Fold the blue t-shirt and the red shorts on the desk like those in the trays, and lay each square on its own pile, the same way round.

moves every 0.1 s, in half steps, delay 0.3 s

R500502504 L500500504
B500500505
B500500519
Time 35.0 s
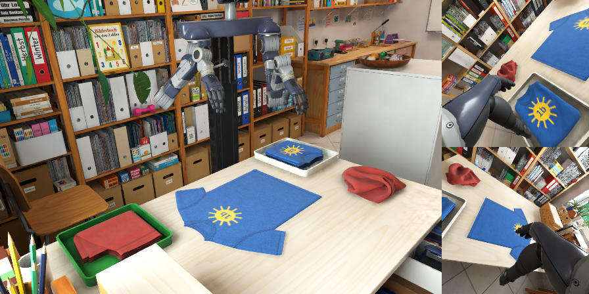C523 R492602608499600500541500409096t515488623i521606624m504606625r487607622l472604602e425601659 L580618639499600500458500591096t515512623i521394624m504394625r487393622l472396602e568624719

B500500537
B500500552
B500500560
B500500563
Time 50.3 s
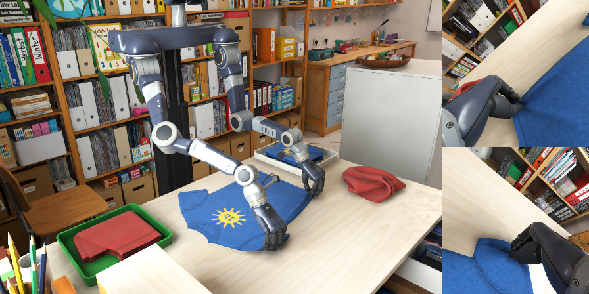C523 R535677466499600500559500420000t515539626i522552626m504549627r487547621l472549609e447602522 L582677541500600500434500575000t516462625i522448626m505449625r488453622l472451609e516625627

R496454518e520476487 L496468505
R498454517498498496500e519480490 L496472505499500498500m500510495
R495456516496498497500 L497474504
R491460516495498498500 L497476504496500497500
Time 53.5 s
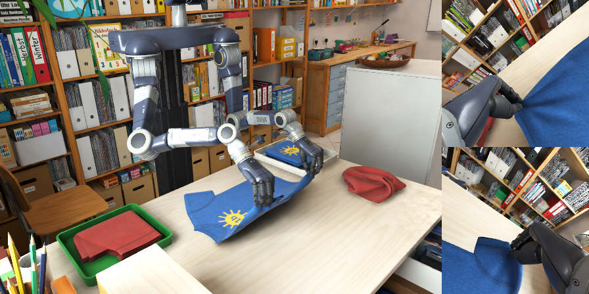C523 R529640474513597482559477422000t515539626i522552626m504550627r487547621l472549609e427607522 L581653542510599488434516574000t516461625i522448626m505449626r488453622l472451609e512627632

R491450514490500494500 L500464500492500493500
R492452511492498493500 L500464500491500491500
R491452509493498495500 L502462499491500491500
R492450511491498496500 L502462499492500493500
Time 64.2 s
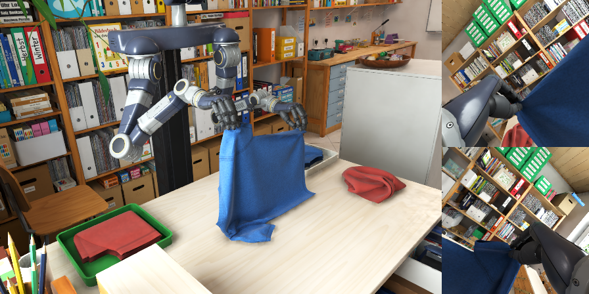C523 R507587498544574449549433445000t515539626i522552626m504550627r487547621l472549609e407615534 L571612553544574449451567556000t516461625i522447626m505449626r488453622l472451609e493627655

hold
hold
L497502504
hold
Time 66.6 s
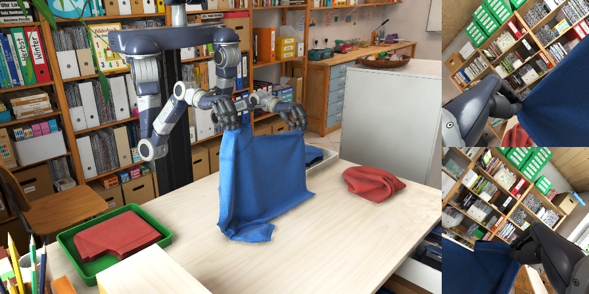C523 R507587498544574450549433445000t515539626i522552626m504550627r487547621l472549609e425627562 L571612554544574449451567556000t516461625i522447626m505449626r488453622l472451609e493627655

Re530498497
R497502504e530496497
Re531496499
Re534496500
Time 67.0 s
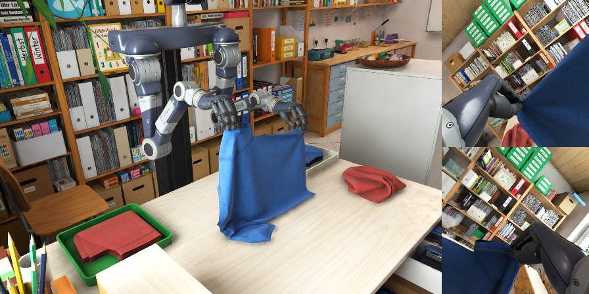C523 R507587498544574450549433445000t515539626i522552626m504550627r487547621l472549609e428628566 L571612554544574449451567555000t516461625i522447626m505449626r488453622l472451609e493627655

Re535496502
Re538496502
Re539494504
Re540494506
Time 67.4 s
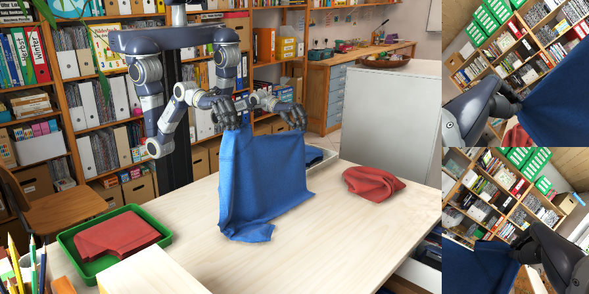C523 R507587498544574450549433445000t515539626i522552626m504550627r487547621l472549609e430628569 L571612554544574449451567555000t516461625i522447626m505449626r488453622l472451609e493627655

Re541492510
Re545492512
Re548492513
Re550490516
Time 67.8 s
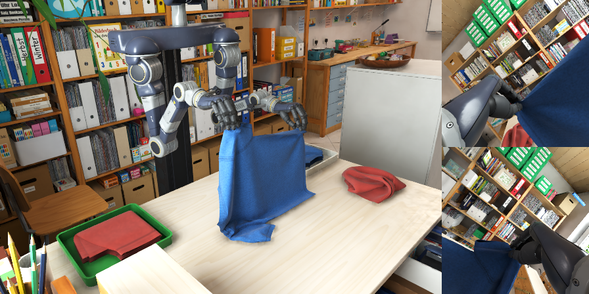C523 R507587498544574450549433445000t515539626i522552626m504550627r487547621l472549609e433628573 L571612554544574449451567555000t516461625i522447626m505449626r488453622l472451609e493627655

R494506506 L494504506
R491508509 L491510509501500502500
R488512511501500502500 L488514511
R488516516 L487516514
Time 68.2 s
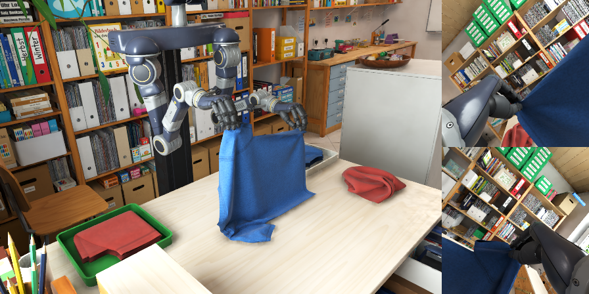C523 R507587498544574450549433445000t515539626i522552626m504550627r487547621l472549609e437627577 L571612554544574449451567556000t516461625i522447626m505449626r488453622l472451609e493627655

R485522519501500502500 L484522517503500501500
R482526521503502501500 L482526521
R478530523504502503500 L478528523
R476532527502500504500 L477532524501498502500
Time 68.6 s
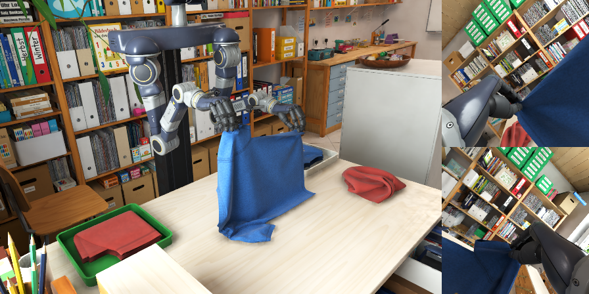C523 R506588499544575450550434444000t515539626i522552626m504550627r487547621l472549609e432628578 L569614555544575449451567556000t516461625i522447626m505449626r488453622l472451609e491627657

R475534529502500504500 L476534527504498503500
R473538530505500504500 L474536528504500503500
R473538530505500504500 L472536529504500503500
R473538530505500504500 L475538529504500503500
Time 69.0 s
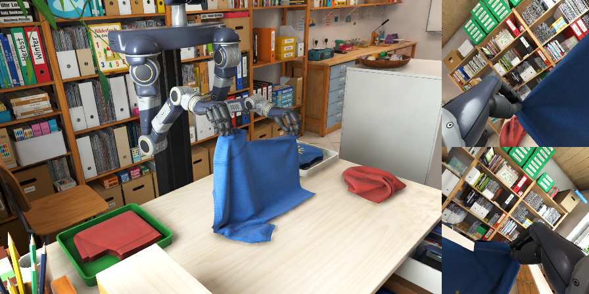C523 R502594504543576451551435443000t515539626i522552626m504550627r487547621l472549609e419628577 L565620560543576451450565556000t516461625i522447626m505449626r488453622l472451609e485624664

R474538532 L475536529
R474538532502502504500 L474536528502500504500
R473538530503502505500 L474536528504500503500
R474538532505500504500 L477536528504500503500
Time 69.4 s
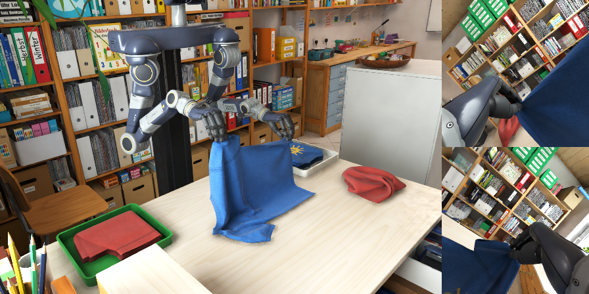C523 R498600509541579454553438442000t515539626i522552626m504550627r487547621l472549609e402625575 L561626565542578453448563558000t516461625i522447626m505449626r488453622l472451609e479620671

R474538532505500504500 L476534527504500503500
R474538532505500504500 L476534527504500503500
R473538530505500504500 L476534527504500503500
R473538530503500505500 L477534528505500504500
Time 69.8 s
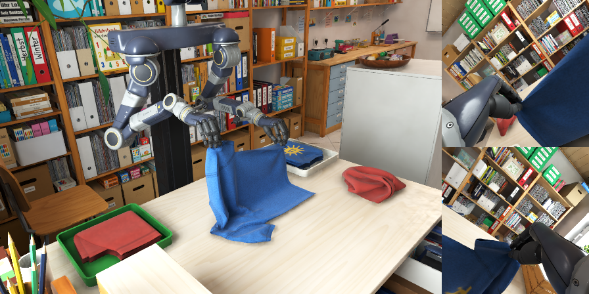C523 R492608515538581456554441439000t515539626i522552626m504550627r487547621l472549609e387619575 L556633570540579454447561559000t516461625i522447626m505449626r488453622l472451609e472615676

R474540532504500507500 L477534528505500504500
R476540531506500506500 L476534527504500503500
R475538529506500506500e499498494 L476534527504500503500
R473538530506500506500e498498492 L476534527505500504500
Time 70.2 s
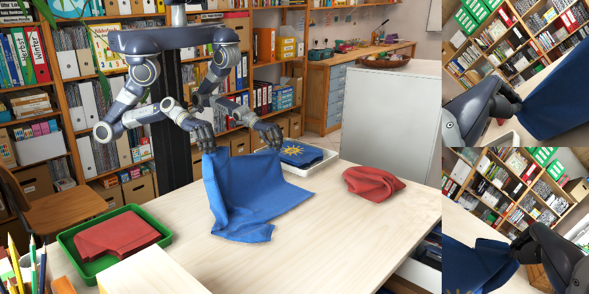C523 R487616521536584459556446437000t515539626i522552626m504550627r487547621l472549609e377612576 L550641576538582457446557561000t516461625i522447626m505449626r488453622l472451609e467611680

R473540530506500506500e500500496 L477534528505500504500
R473540530506500506500e501504497 L477534528505500504500
R473538530506500506500e503504496 L478534527505500504500
R473538530505500504500e504504495 L479532525504500503500
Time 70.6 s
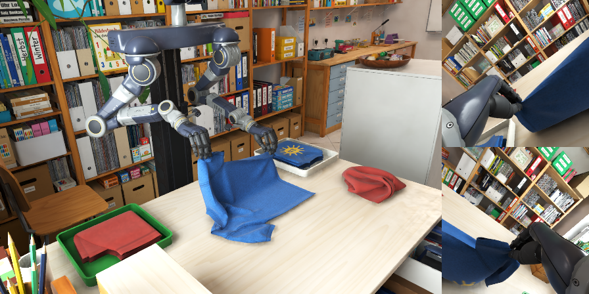C523 R482623526532587464558451435000t515539626i522552626m504549627r487547621l472549609e370606578 L545648582536584459444554563000t516461625i522447626m505449626r488453622l472451609e463606683

R473538530505500504500e504506495 L479530525504500503500
R473538530506502506500e506508494 L478530523505500504500
R473536530506500506500e506508494 L482526521
R473536530506500506500e503506494 L484526520504500503500
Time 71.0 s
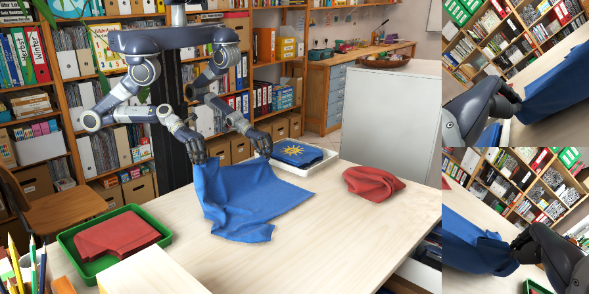C523 R477631532529590468560457433000t515539626i522552626m504549627r487547621l472549609e365600580 L541654587533586462443551565000t516461625i522447626m505449626r488453622l472451609e460602685

R470538529504500507500e503508494 L484526520504500503500
R470536529503500505500e503508494 L485524519
R470536529505502504500e503510494 L487524518501500502500
R471536531505502504500e505510493 L486522517502500504500
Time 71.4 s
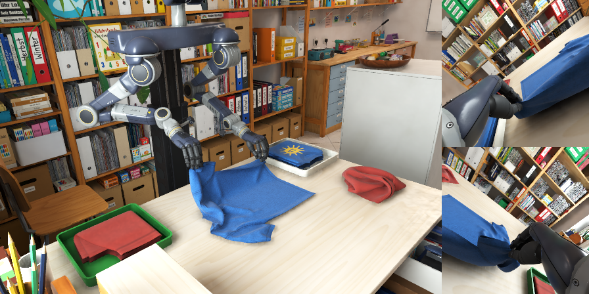C523 R472638537525593472562463431000t515539626i522552626m504549627r487547621l472549609e362595583 L537660591531588464442547566000t516461625i522447626m505449626r488453622l472451609e458599686

R473536530505500504500e505510479 L485522515
R470536529505500504500e503510476 L488522516503500501500
R472534529505500504500 L490520515503500501500
R472532529503500505500 L489518513
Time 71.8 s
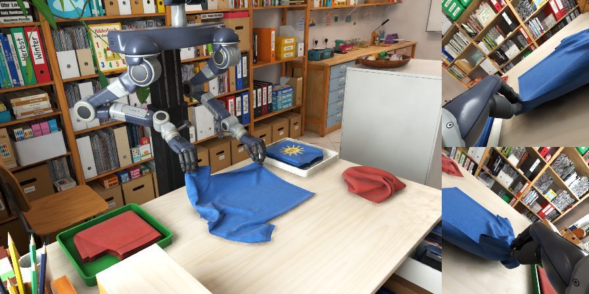C523 R467646543521595475563467429000t515539626i522552626m504549627r487547621l472549609e359591585 L534665595530589466441545567000t516461625i522447626m505449626r488453622l472451609e457598686

R476528527503500505500 L490516512501500502500
R477526524505500504500 L491514509
R479522520 L493512508501500502500
R482520517501502502500 L495510507
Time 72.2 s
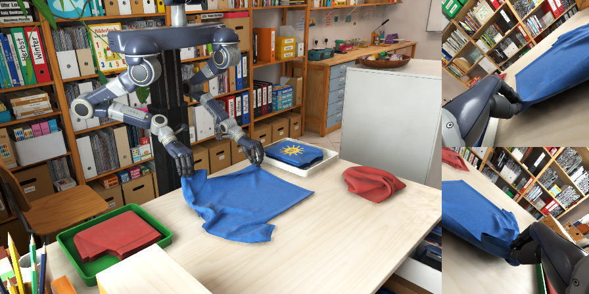C523 R462652549518596479564472428000t515539626i522552626m504549627r487547621l472549609e357588584 L532668597529590467441544567000t516461625i522447626m505449626r488453622l472451609e455597686

R485518515501502502500 L496508505
R489512513501500502500 L496506505
R490508510
R492506506
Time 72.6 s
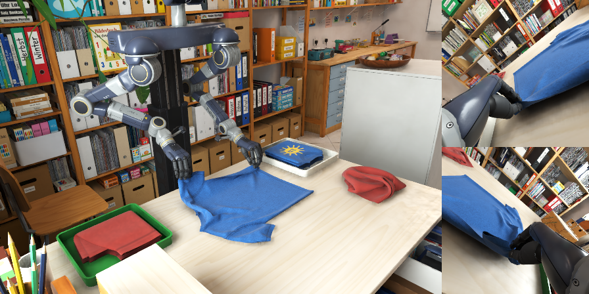C523 R459657552516597481564475427000t515539626i522552626m504549627r487547621l472549609e356586586 L531671599528590468440543568000t516461625i522447626m505449626r488453622l472451609e455597686

hold
hold
hold
hold
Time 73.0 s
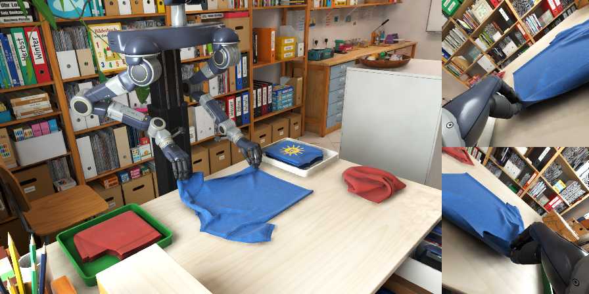C523 R458658554515597482565476427000t515539625i522552626m504549627r487547621l472549609e356585586 L530671599528590468440543568000t516461625i522447626m505449626r488453622l472451609e455597686

R492504506500502500500 L497504504
R487508509
R483512514501504502500 L497506506
R481512515501506502500 L495506507
R479514516499508503500 L493508508
R478516519501508502500 L493508508
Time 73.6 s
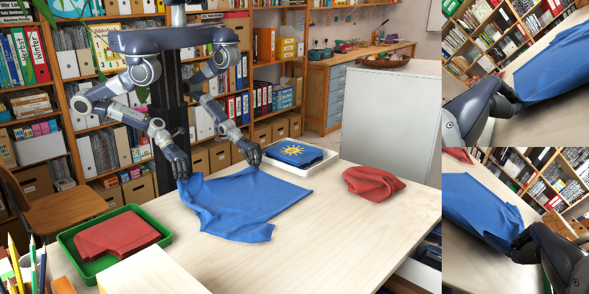C523 R456659555515597482564477427000t515539626i522552626m504549627r487547621l472549609e356585587 L530671599528590468440543568000t516461625i522447626m505449626r488453622l472451609e455596686

R478518519501506502500 L495508507
R480518518501506502500 L495508507
R480518518501508502500 L495506507
R483520518501508502500 L495506507
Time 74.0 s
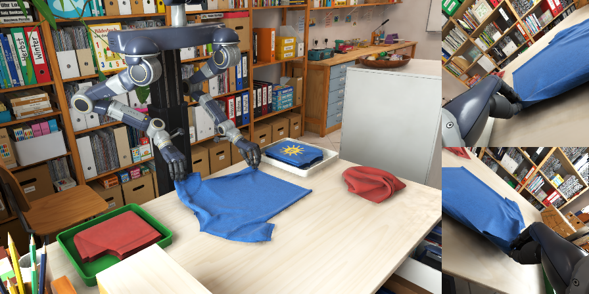C523 R453661558513598483560478423000t515539626i522552626m504549627r487547621l472549609e356584589 L529672600528590468440543568000t516461625i522447626m505449626r488453622l472451609e455596686

R483520518501506502500 L495506507
R483520516501506502500 L495506507
R484522517503506501500 L495506507
R484524517501506502500 L495506507
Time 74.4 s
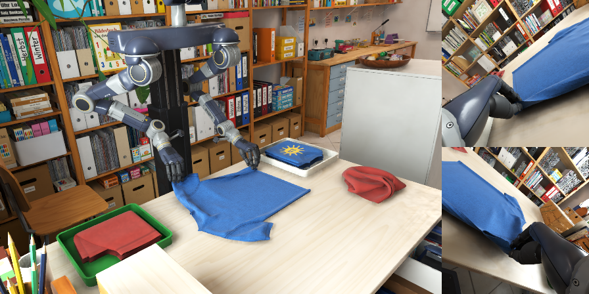C523 R450665561511598483556480420000t515539625i522552626m504549627r487547621l472549609e357583591 L528673601528590468440543568000t516461625i522447626m505449626r488453622l472451609e454595686

R485522515501508502500 L495506507
R485524515501508502500 L494506506
R487524514501506502500 L496506505
R489522513501506502500 L496506505
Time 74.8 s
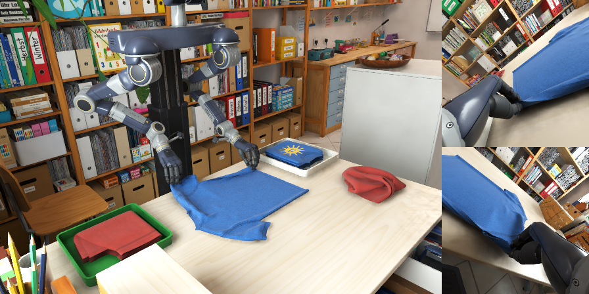C523 R447669564510598484553481417000t515539625i522552626m504549627r487547621l472549609e357584593 L528674602528590468440543568000t516461625i522447626m505449626r488453622l472451609e454595686

R490518510
R490514507500502500500 L498504505
R494510506
hold
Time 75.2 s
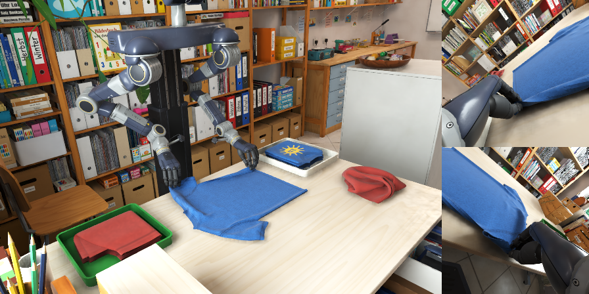C523 R445673566508598484549482415000t515539625i522552626m504550627r487547621l472549609e359586594 L527675603528590468440543568000t516461625i522447626m505449626r488453622l472451609e453595686

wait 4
R495506503
L500504500
hold
L499502503
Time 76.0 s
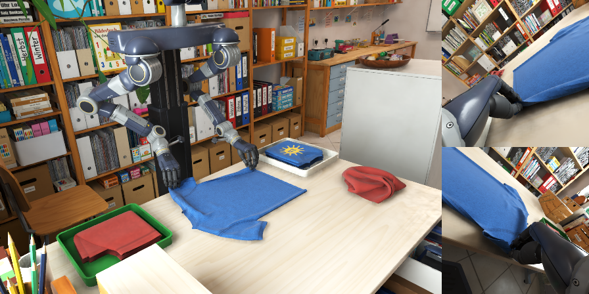C523 R445674566509598484549482415000t515539625i522552626m504550627r487547621l472549609e359586594 L527675603528590468440543568000t516461625i522447626m505449626r488453622l472451609e454594686

hold
hold
R498500501
R501496497 L498502501503500501500
R504492495501500502500 L500500500
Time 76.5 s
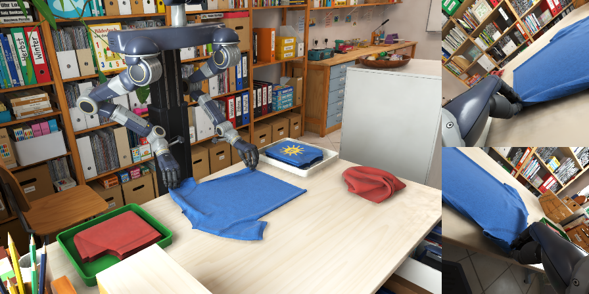C523 R445674566509598484549482415000t515539625i522552626m504550627r487547621l472549609e359586594 L527675603528590468440543568000t516461625i522447626m505449626r488453622l472451609e454595686

R505490493 L500498500501500502500
R508486489500498500500 L500496500502500504500
R510482488500498500500 L502494499504500503500
R512480484501498502500 L504494498505500504500
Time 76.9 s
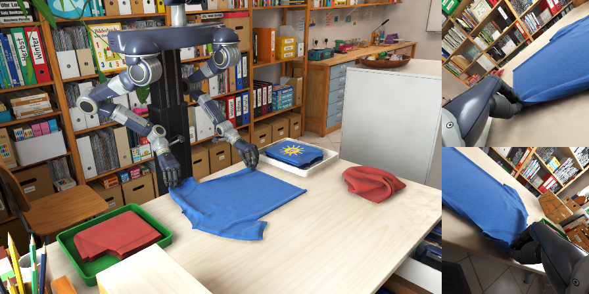C523 R446673565508598485549483415000t515539625i522552626m504550627r487547621l472549609e359586595 L527674603528591469440542568000t516461625i522447626m505449626r488453622l472451609e454595686

R513478482501496502500 L504494498505500504500
R515478481501496502500 L503494496505500504500
R516478483503496501500 L503494496505500504500
R515478481503496501500 L504492495505500504500
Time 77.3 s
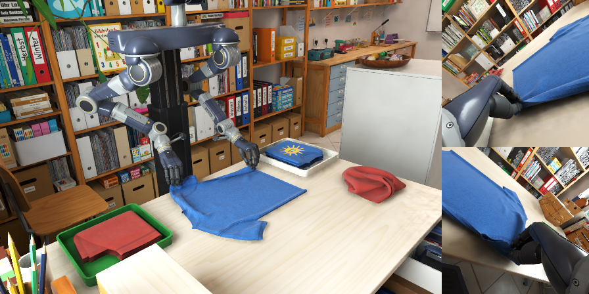C523 R449668562508599486550484415000t515539625i522552626m504549627r487547621l472549609e359586595 L528673602525592471439538569000t516461625i522448626m505449626r488453622l472451609e455595688

R516478480501496502500e514538472 L504492495506500503500
R516478480501496502500 L504494495506500503500
R516478480501496502500 L504494495507500505500
R517478477501494502500 L506492494506500506500
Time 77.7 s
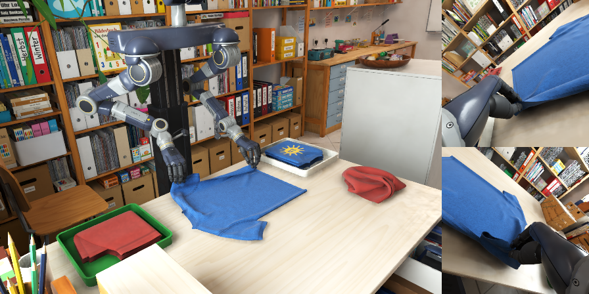C523 R453664557508599488553485417000t515539625i522552626m504549627r487547621l472549609e359587594 L529671601522594474438534570000t516461625i522448626m505449626r488453622l472451609e456595689

R517478477502494504500 L508490494506500506500
R518478479504494503500 L508492494507500505500
R518480479504492503500 L507492492507500505500
R517484477502492504500 L507494492506500506500
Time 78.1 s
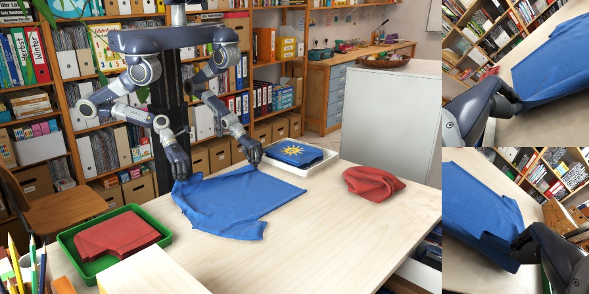C523 R458657551507599490557488419000t515539625i522552626m504549627r487547621l472549609e360590589 L530669599518596479436528572000t516461625i522448626m505449626r488453622l472451609e459597689

R520488478502494504500 L508496494506500506500
R522494477501494502500 L508498494507500505500
R522502477504494503500 L507502492507500505500
R519510476504496503500 L509504491507500505500
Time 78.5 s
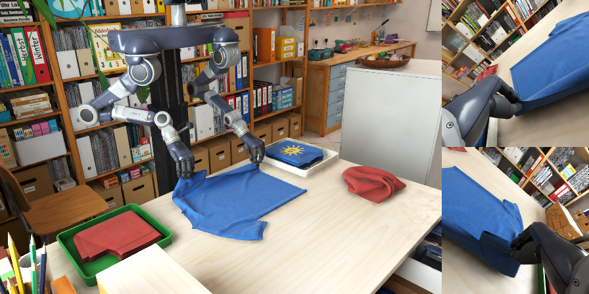C523 R462653546505600493561491421000t515539625i522552626m504549627r487547621l472549609e362596584 L532667597514598484435522573000t516461625i522448626m505449626r488453622l472451609e463600689

R522514477502496504500e556562470 L509504491507500505500
R523518474502496504500e561560470 L509504491506500506500
R523522474502496504500e563558478 L507506492506500506500
R521524475502496504500 L506508494506500506500
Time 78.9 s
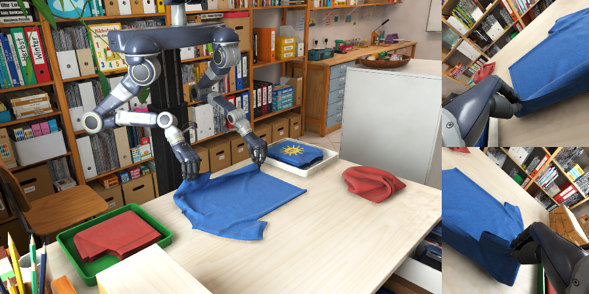C523 R468652540503600496565495424000t515539625i522552626m504549627r487547621l472549609e368604579 L534667595509599489435514574000t516461625i522448626m505449626r488453622l472451609e467605687

R520524478502496504500 L504508495506500503500
R520524478501496502500 L502508499504500503500
R518524479501496502500 L499508503504500503500
R516526480501498502500 L497510504504500503500
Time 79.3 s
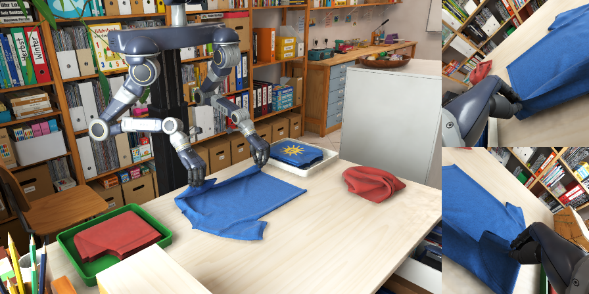C523 R473655534501600498567498426000t515539625i522552626m504549627r487547621l472549609e375611575 L536667593505600493434508575000t516461625i522448626m505449626r488453622l472451609e471610684

R517528482501498502500 L496512502504500503500
R517528482501498502500 L496514505504500503500
R515530481501498502500 L495514507
R512530484501498502500 L495512507501500502500
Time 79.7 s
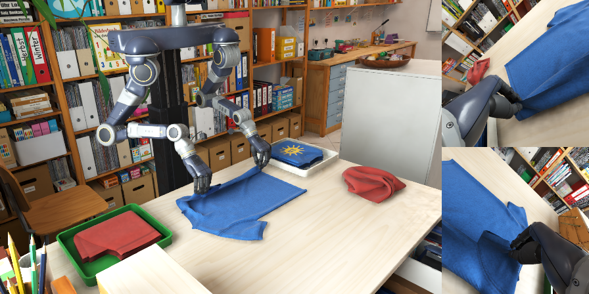C523 R478661528499600501570501428000t515539625i522552626m504549627r487547621l472549609e382616574 L536668592502600497434504575000t516461625i522448626m505449626r488453622l472451609e473612682

R510526488501498502500 L493512508
R509522491 L493512508501500502500
R505520493 L493512508
R504516495498500501500 L495510507
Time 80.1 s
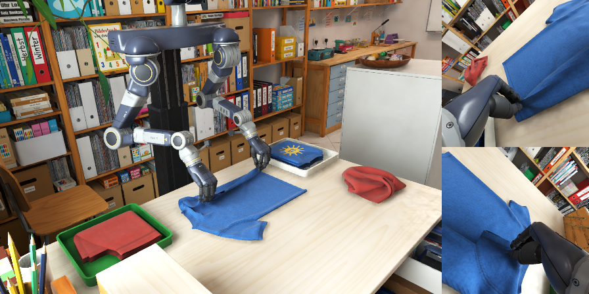C523 R482667524497600503571504429000t515539625i522552626m504549627r487547621l472549609e389620574 L536671593501600499434501575000t516461625i522448626m505449626r488453622l472451609e473612682

R503512496
L497504504
R496502502500500500500
R496502502
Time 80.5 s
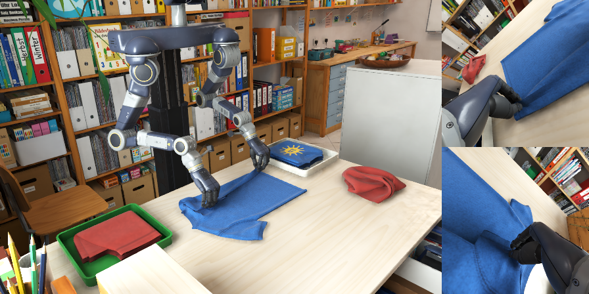C523 R484671522497600503571505430000t515539625i522552626m504549627r487547621l472549609e392622574 L535672594500600499434500575000t516461625i522448626m505449626r488453622l472451609e473612683

hold
hold
hold
hold
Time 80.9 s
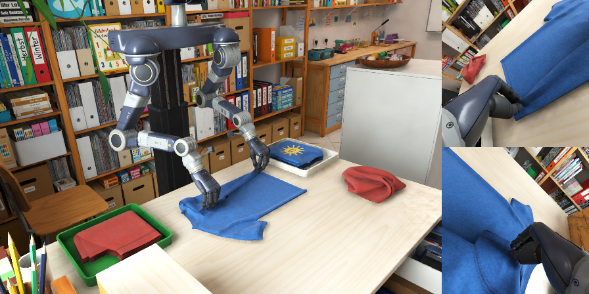C523 R484672521496600504571505430000t515539625i522552626m504549627r487547621l472549609e393622574 L535673594500600499434500575000t516461625i522448626m505449626r488453622l472451609e473612683

R496506502t504536482i497481491m501489493r500501501 L499508503t504466483i497521491m500509495
R498510501497500499500t502523489i498492496m500498496r499508502l498507501 L498514501t502478490i498510496m499501498r499492501l498493501
R498512501t500497498i499510500m499517502r499519502l498517502 L498514501t500503498i499491500m499489500r498476503l498481502
R498510501497500499500t500479500i499520500m500523500r500527500l499524501 L498510501t499522500i499479500m499478501r499471501l499475501
Rt500473500i499521499m501520499r500522500l502522499 L500508500t500526500i500476498m500481500r501483499l501481499
R500502500497500499500t500479500i500516499m501511498r501510498 L500504500t500519500m500487499r502493498
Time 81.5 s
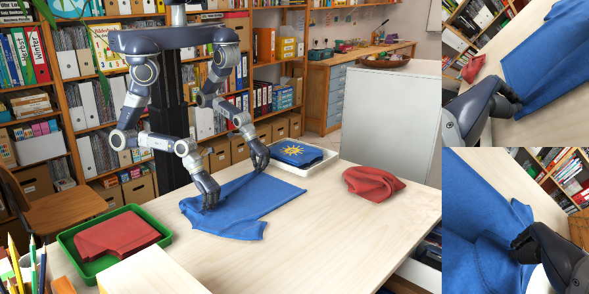C523 R484673521497600503571504430000t515540625i522553626m504551626r487549622l472550609e393622574 L535674594500600499434500575000t515461625i522448626m505449625r487451622l472449609e473612682

Rt500492499i500507499m500506499r501504499l501506499 L502502499t500506499i500493499m500493499r501496498l502494499
R502500499497502499500t500499500i500502500 L502502499t500501500
R501500497496502497500l500501500 L502502499
R501500497 L502502499
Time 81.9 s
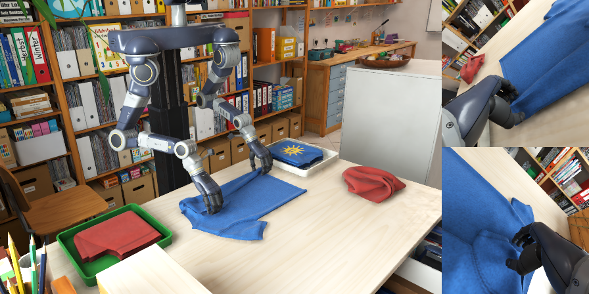C523 R484674521497600502572503430041t515518624i521575625m504574625r487576622l472577610e393622574 L535675593500600499434500575042t515483624i521424625m504428625r487426623l471424610e473613682

R501502497 L503502496t500499500
R504502498 L503502496
R502500499499502498500 L504502498
R501500497 L504502498
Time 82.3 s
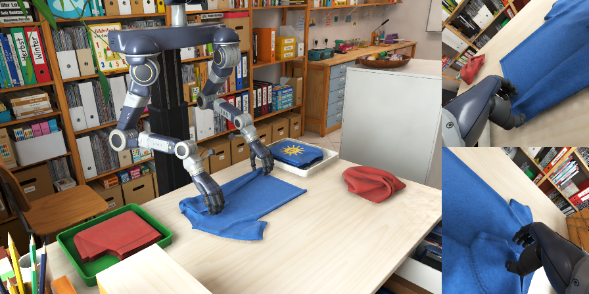C523 R485674519499600501571502430045t515517624i521577625m504577625r488577622l472579609e393622574 L536675593500600499434500575046t515484624i521423625m504423625r487422621l473421610e474613681

R503500496497500499500 L503502496
R503500496497500499500 L503502496
R503500496 L503502496
R503500496498502501500 L503500496
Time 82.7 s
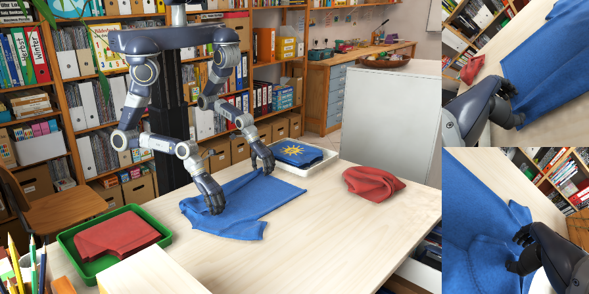C523 R486673518499600501571501429045t515517624i521577625m504577625r488577622l472579609e395623575 L537675591500600499434500575045t515483624i521423625m504423625r487422621l473421610e475615680

R503496496 L503496496
R504492495 L503492496
R504484495499502498500 L504486495
R504478495 L504480495
